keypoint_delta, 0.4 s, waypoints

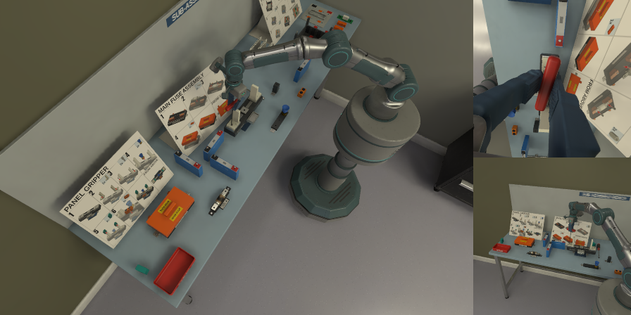R 37 1071 847, 0 100 0, -72 -1 69, 17. Base. Camera 1334, 5 88 47, 100 -6 0

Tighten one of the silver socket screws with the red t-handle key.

R499505496492499522505499478 B500500500
